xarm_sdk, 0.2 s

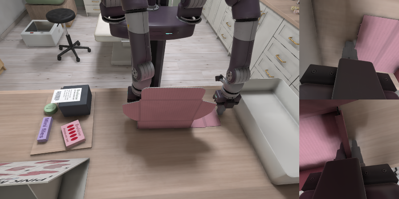R 473 -94 851, 1 -10 -99, -4 -99 10, 16. L 485 291 833, 1 6 -100, -4 -100 -6, 0. Base. Camera 927 -103 1446, -65 9 -76, 8 100 5
right.set_servo_cartesian([473.4, -94.4, 850.8, 174.1, -0.6, -2.0])
right.set_gripper_position(141)
left.set_servo_cartesian([485.2, 291.0, 832.5, -176.4, -0.2, -2.4])
left.set_gripper_position(0)
base.move(0.0, 0.0, 0.0)

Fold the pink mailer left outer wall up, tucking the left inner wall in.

right.set_servo_cartesian([472.5, -94.0, 847.2, 173.3, -0.3, -2.0])
right.set_gripper_position(89)
left.set_servo_cartesian([485.1, 287.4, 827.4, -180.3, -0.5, -1.8])
